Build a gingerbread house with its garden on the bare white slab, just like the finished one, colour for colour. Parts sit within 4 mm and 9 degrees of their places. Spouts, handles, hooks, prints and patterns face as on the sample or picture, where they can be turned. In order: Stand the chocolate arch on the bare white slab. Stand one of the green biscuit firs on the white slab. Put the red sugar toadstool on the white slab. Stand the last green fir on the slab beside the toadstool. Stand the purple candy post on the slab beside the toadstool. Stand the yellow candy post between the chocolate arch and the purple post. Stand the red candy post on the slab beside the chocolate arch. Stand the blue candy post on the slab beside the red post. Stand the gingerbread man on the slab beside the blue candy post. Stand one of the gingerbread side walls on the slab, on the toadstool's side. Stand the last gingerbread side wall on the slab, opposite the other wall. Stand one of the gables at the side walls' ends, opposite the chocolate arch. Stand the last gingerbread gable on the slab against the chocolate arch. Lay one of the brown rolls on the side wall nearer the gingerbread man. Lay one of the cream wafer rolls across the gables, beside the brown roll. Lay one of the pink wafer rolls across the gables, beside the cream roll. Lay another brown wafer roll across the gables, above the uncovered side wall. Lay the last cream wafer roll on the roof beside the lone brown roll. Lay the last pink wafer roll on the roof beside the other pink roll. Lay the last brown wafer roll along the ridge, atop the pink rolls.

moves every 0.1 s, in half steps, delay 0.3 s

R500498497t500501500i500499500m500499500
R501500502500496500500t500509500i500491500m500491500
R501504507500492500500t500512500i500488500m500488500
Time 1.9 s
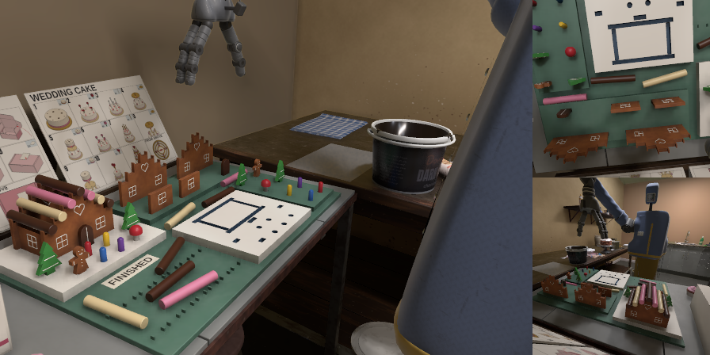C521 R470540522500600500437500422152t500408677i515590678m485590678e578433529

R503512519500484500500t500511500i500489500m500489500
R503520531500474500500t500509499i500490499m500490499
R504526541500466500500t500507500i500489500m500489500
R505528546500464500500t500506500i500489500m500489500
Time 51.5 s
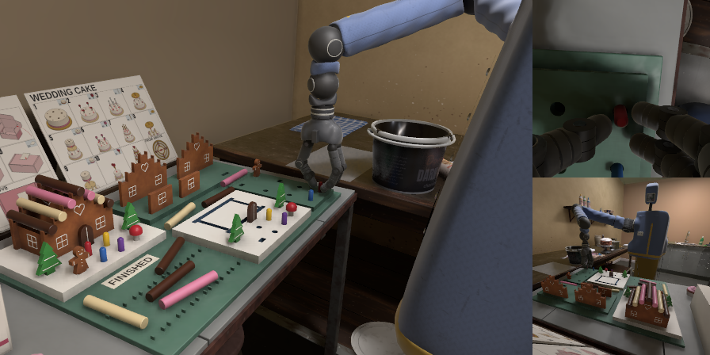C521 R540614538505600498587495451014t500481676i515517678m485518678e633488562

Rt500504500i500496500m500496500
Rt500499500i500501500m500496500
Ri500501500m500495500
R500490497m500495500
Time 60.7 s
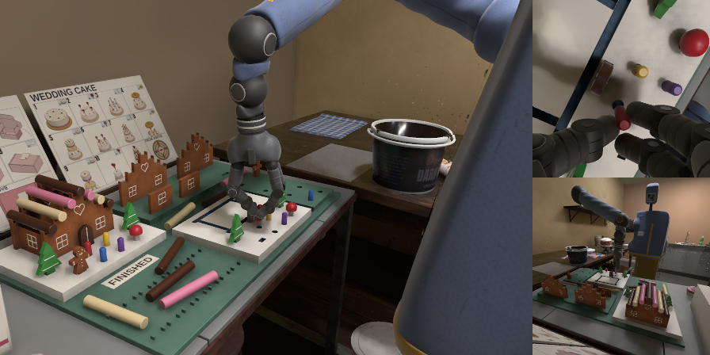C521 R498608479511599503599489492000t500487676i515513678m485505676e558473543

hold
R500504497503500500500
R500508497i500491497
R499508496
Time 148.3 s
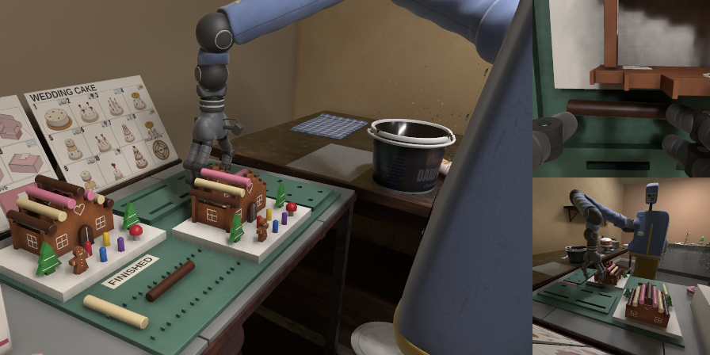C521 R468609521500600500448500415085t500445677i515553678m485553678e564477548

hold
Rt500497500
Rt500500501
R502500499t500501500
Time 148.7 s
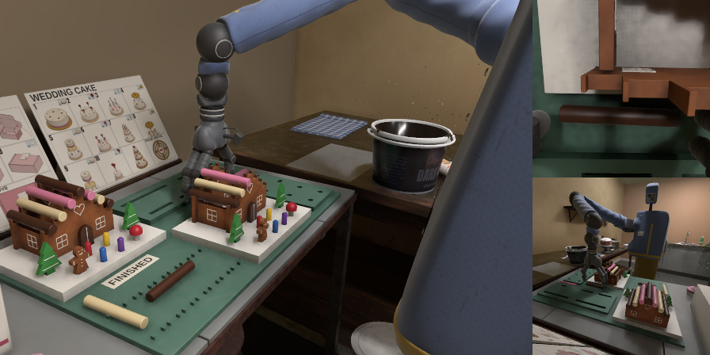C521 R468613521500600500448500415130t500423677i515575678m485575679e563480548

R502512499502498499500
R502522499
R500524497
R500520497t500505500i500494500m500496499
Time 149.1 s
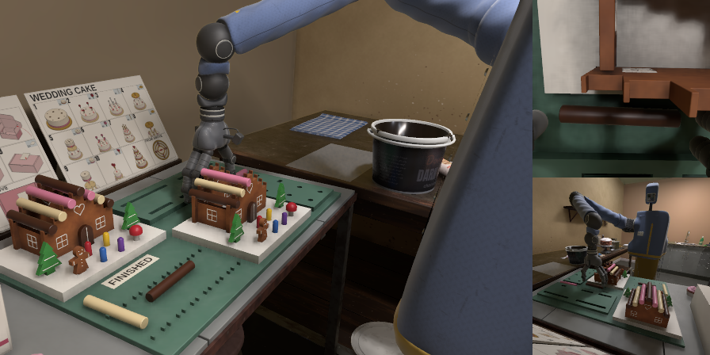C521 R469613521500600500448500415131t500422677i515576678m485576679e563480549

R500512497
R500504497m500496500
Rt500503500i500496500m500495500
hold
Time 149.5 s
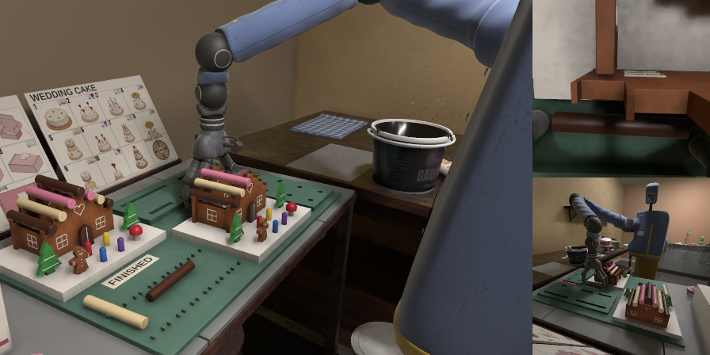C521 R469619521500600500449500414123t500426676i515572678m485572678e561484549

Rt500500501m500498501
hold
Rt500503501i500496501m500497501
hold
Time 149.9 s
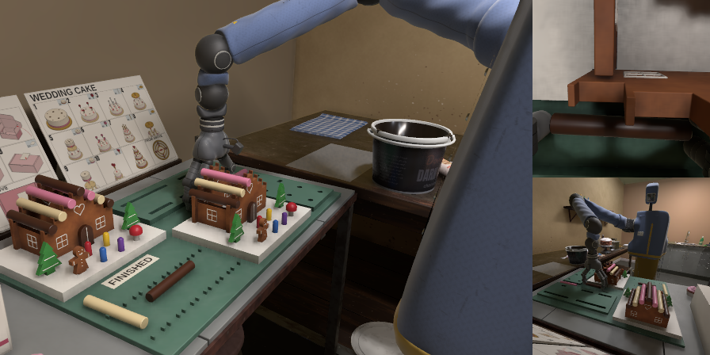C521 R469619521500600500449500414120t500427676i515569678m485569678e561484549

R502496499m500497500
R502490499
R500480497
R500468497e502482496
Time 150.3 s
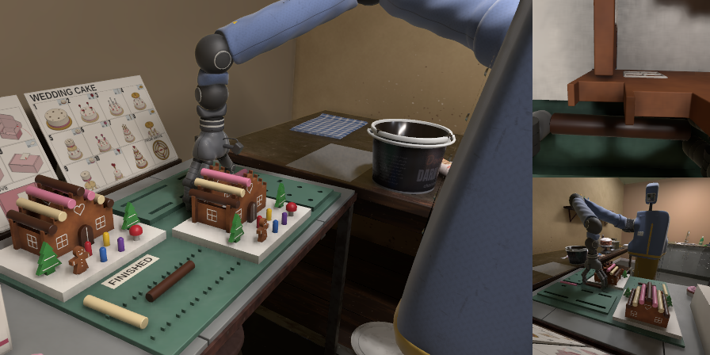C521 R469619521500600500449500414119t500427677i515568678m485569679e561484549

R500456497
R500436497
R500418497500498500500
R500406497500494500500e517448489
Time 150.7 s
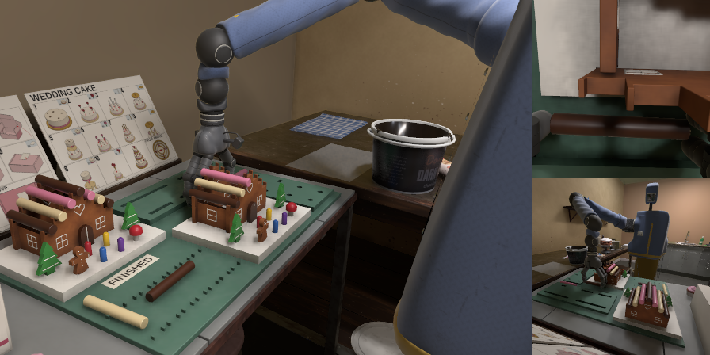C521 R469614521500600500449500414118t500428677i515568678m485568679e562482549

R500408497502490499500
R500424497502478499500
R505442496499468498500
R507450496499464498500
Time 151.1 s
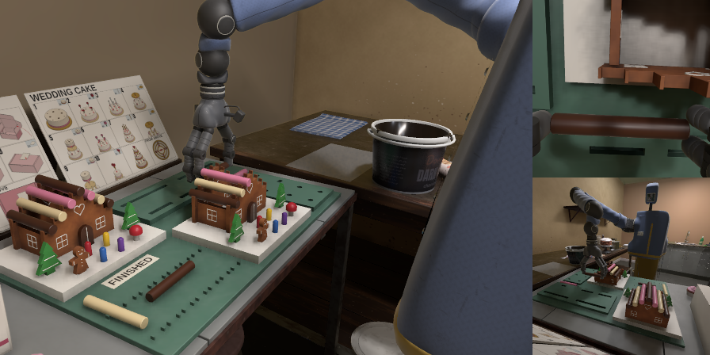C521 R469597521500600501452500413117t500428677i515568678m485568679e566472547

R509450495500462500500e511464488
R513452491500462500500
R517452489500462500500
R524454488502464499500t500503500m500498500
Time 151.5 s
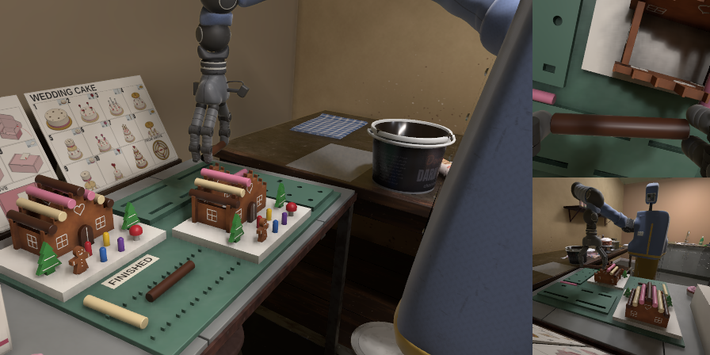C521 R470583521500600500477500403117t500428677i515568678m485568679e570461544

R528460487502464499500
R534466484500464500500
R538474480500464500500i500497500m500498500e534478500
R541480481500464500500e533480498
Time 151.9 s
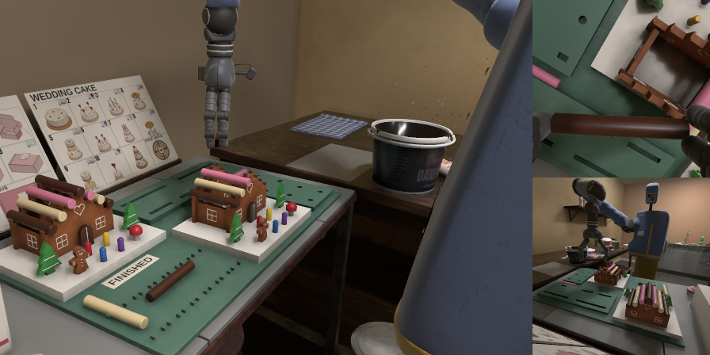C521 R474574519500600501503501400117t500428677i515568678m485567679e574455543

R541490481499462498500t500503500
R537510482499462498500
R530528485500464500500
R522538489500464500500
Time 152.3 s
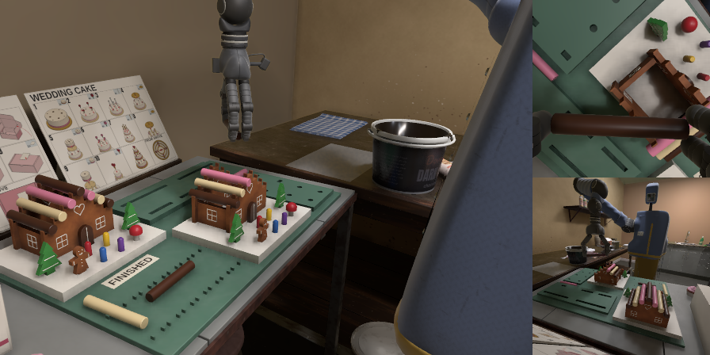C521 R483570516499600501531501405116t500428677i515567678m485567678e582449542

R515542490500464500500
R509546492500464500500e494516508
R508548494500464500500
R506546495500462500500e490536516
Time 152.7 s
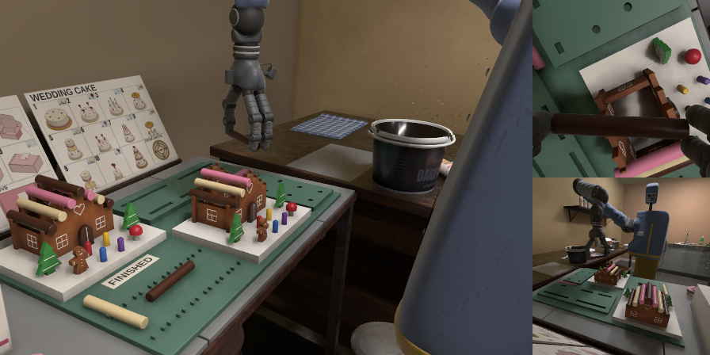C521 R488577513499600500556500417116t500429677i515567678m485567678e586451544

R505544496500464500500e494556526
R503542497500468500500m500498500e493550522
R500538497501472502500
R500528497501482502500t500501500
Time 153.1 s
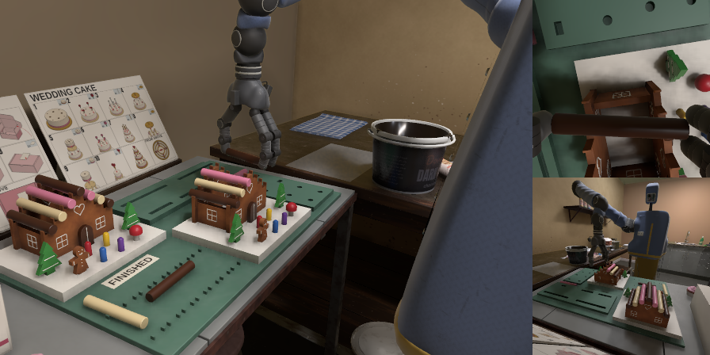C521 R490587512500600500577500437115t500429677i515567678m485567678e584456546

R502518496m500499500
R500508497500498500500
Rt500501500i500498500
hold
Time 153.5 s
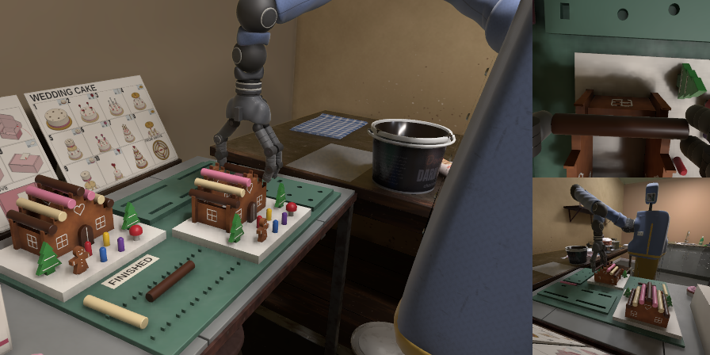C521 R490596512500600500587500451116t500429676i515567678m485566678e582463549

Ri500499500m500501500
Rt500501500
R502500496500502500500
R500504494500504500500
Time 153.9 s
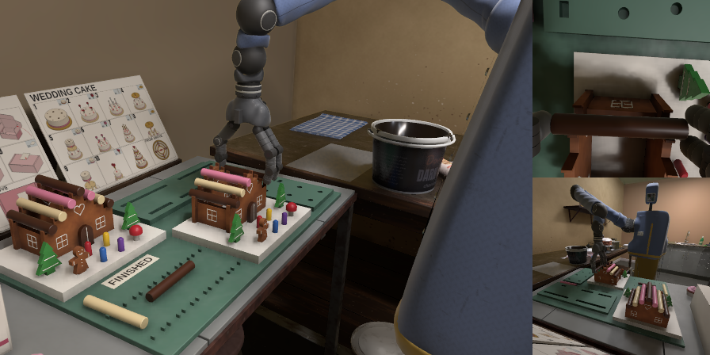C521 R490596512500600500588500452116t500428676i515567678m485566678e581464549

R500506494
R500506497
R500508497
R500508497
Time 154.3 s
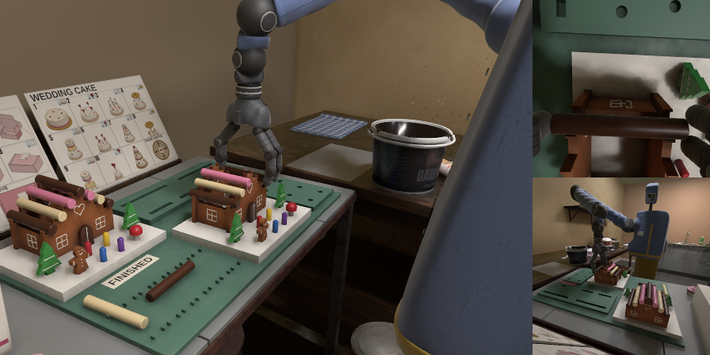C521 R490597512500600500587500450116t500428676i515567678m485567678e581464549

R500506497
R500504497
hold
hold
